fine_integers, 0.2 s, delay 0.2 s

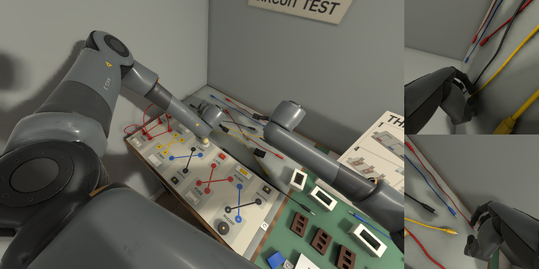R 633 -61 880, 3 -18 -98, 99 -10 4, 10, tips 17 28 108, 26 65 109, 6 44 75, -13 40 67. L 608 300 826, 1 55 -83, -97 -20 -14, 0, tips 16 -35 107, 25 -56 109, 6 -44 68, -13 -40 59. Base. Head 28 52. Camera 133 35 1388, 53 29 -79, 47 -88 -1
63312,-6078,88045,22153,20021,-1527,963,1700,2807,10764,2557,6471,10905,560,4368,7508,-1311,4031,6681,60806,30012,82629,-20705,16271,4865,0,1643,-3533,10699,2478,-5630,10887,560,-4399,6754,-1328,-4043,5945,0,0,0,4897,9079

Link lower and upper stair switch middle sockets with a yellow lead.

63284,-6054,88078,22149,20015,-1529,930,1676,2842,10793,2532,6457,10955,560,4366,7441,-1310,4028,6614,60676,29607,86249,-22175,17913,3117,0,1839,-3982,10506,2477,-5074,10542,560,-4453,6392,-1339,-4232,5667,15,1,2,4895,9079
